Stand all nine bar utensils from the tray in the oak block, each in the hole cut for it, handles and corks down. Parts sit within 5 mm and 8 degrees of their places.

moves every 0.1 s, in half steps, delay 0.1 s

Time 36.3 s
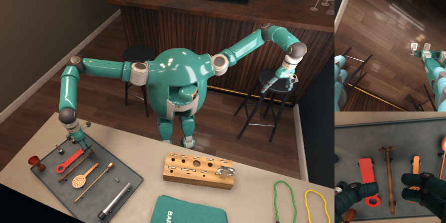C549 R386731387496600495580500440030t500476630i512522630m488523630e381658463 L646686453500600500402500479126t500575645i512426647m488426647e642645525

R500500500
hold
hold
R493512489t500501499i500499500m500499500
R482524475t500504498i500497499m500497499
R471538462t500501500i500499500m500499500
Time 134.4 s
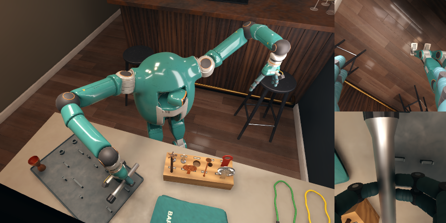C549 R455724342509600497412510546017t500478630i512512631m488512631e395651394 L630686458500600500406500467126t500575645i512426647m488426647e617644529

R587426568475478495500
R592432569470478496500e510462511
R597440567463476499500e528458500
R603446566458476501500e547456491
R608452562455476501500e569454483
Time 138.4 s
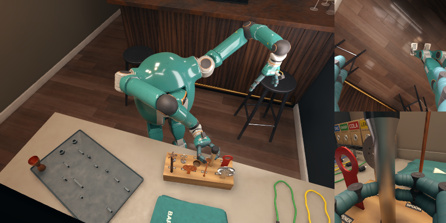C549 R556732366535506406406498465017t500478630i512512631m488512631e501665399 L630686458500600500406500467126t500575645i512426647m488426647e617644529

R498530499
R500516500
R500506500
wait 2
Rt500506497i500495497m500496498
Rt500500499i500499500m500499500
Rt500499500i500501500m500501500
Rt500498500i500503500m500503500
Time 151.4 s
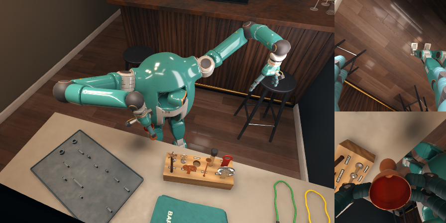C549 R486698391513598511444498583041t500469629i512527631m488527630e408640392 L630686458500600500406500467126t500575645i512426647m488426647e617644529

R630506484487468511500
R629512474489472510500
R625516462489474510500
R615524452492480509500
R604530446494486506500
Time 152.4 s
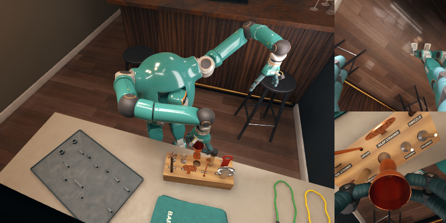C549 R537713371498600501421498561041t500469629i512527631m488527630e465649382 L630686458500600500406500467126t500575645i512426647m488426647e616644529

R501532494
R499516497
R500508500
R500504500
hold
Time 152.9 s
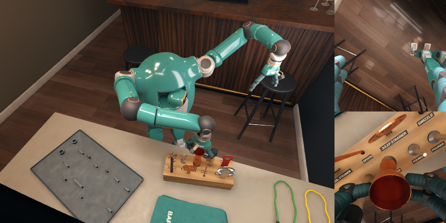C549 R538719370499600501421498561041t500469629i512527631m488527630e466651382 L630686458500600500406500467126t500575645i512426647m488426647e617644529

hold
hold
R500508500501500503500
R500516500502500504500
R502518501502500504500
R502514501
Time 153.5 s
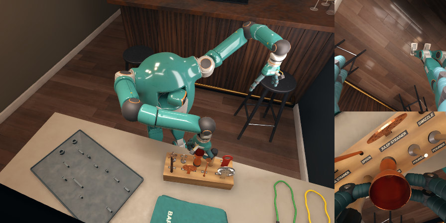C549 R538721370497600502421497561041t500469629i512527631m488527630e467652381 L630686458500600500406500467126t500575645i512426647m488426647e617644529

R500508500502500501500
hold
hold
R500506500
R500514500
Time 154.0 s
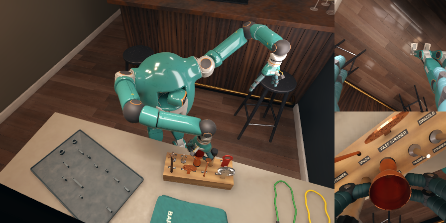C549 R538723370496600503421495561041t500469629i512527631m488527630e468654381 L630686458500600500406500467126t500575645i512426647m488426647e617644529

R500514500
R500508500
R500506500
R500506500
R500504500
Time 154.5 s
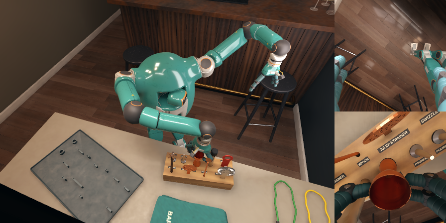C549 R538726370496600503421495561041t500469629i512527631m488527630e468655381 L630686458500600500406500467126t500575645i512426647m488426647e617644529

hold
hold
R500510500
R500520500
R500522500
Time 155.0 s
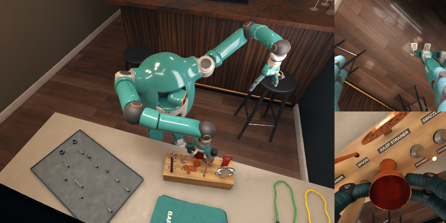C549 R538728370496600503421495561041t500469629i512527631m488527630e468656381 L630686458500600500406500467126t500575645i512426647m488426647e617644529

R500516500
R500510500
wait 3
Rt500502500i500498500m500498500
Rt500501500i500499500m500499500
Rt500498500i500501500m500501500
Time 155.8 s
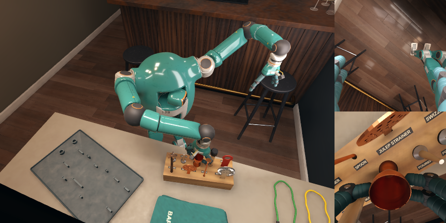C549 R538731369496600503421495561041t500468629i512527631m488527631e468658380 L630686458500600500406500467126t500575645i512426647m488426647e617644529

Rt500497500i500503500m500503500
Rt500496502i500504500m500504500
Rt500496504i500507504m500507504
Rt500499503
Ri500504503
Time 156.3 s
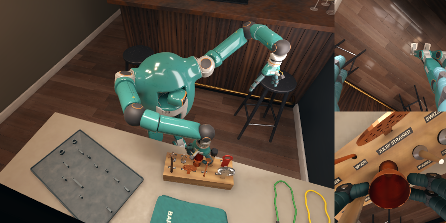C549 R538731370496600503421495561050t500464631i512531632m488531632e468658380 L630686458500600500406500467126t500575645i512426647m488426647e617644529

hold
hold
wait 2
R499486502
R495472504
R488458509
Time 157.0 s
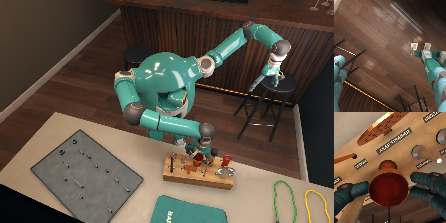C549 R538729370496600503421495561054t500464633i512535635m488535635e468657380 L630686458500600500406500467126t500575645i512426647m488426647e617644529

R480448514
R472438520
R464436525
R459434529
R458434531
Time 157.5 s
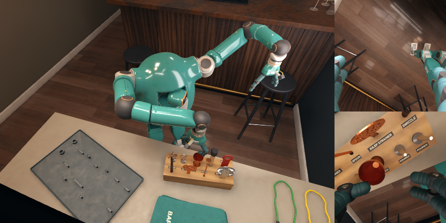C549 R530712376497600503421496561054t500464633i512535635m488535635e458646381 L630686458500600500406500467126t500575645i512426647m488426647e617644529

R459434529
R459436529e462456517
R463442527e466462517
R470450524
R483472513
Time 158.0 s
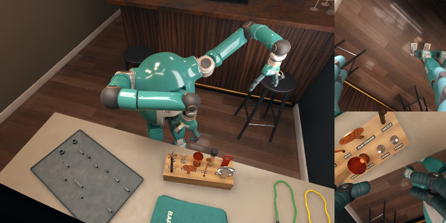C549 R520696383497600503421496561054t500464633i512535635m488535635e447636385 L630686458500600500406500467126t500575645i512426647m488426647e617644529

R493492503501500503500
hold
hold
R502486508t500499501i500502502m500502502
R504472516t500495509i500506511m500506511
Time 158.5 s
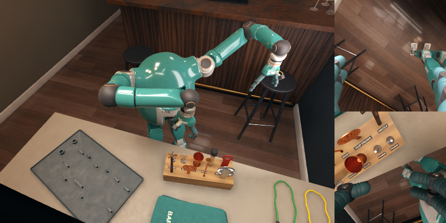C549 R519695384496600503421495561054t500464633i512535635m488535635e447636385 L630686458500600500406500467126t500575645i512426647m488426647e617644529

R509460524t500484513i500514511m500514511
R510454529t500477510i500524508m500524508
R509450531t500471505i500523504m500523504
R509452528t500476501i500524501m500524501
R508458526
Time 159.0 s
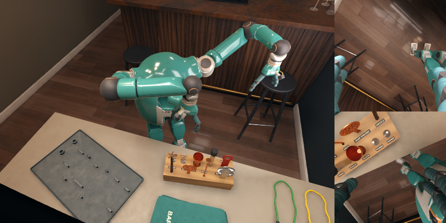C549 R521683391496600503421495561109t500436646i512562647m488562647e449631389 L630686458500600500406500467126t500575645i512426647m488426647e617644529

R507464523t500493499i500509499m500508499
R505472515
R504480509i500501500
R503490507
hold
